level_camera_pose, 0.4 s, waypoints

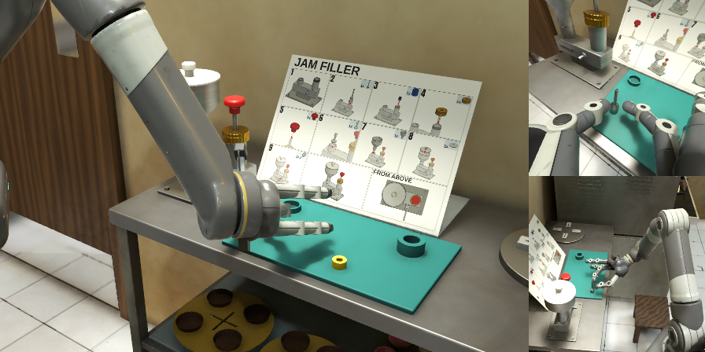R -20 490 926, 11 49 86, 99 -6 -9, 20, tips 0 -23 175, 30 124 158, 0 20 177, -30 124 157. Base. Camera 562, 0 41 91, 100 1 0
R495622482511549586599494491020t500500500i500500500m500500500r500500500 B500500500

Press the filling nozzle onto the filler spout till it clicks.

R495624485511550586599494491012t500504500i500501499m500496501r500501500
